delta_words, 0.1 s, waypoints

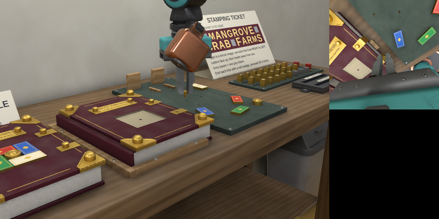R 46 236 840, 1 100 1, 97 -1 24, 11. Base. Camera 315, 0 32 95, 100 1 0

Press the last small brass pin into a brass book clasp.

R left 18 near 40 tipaway 0 close 10 B500500500
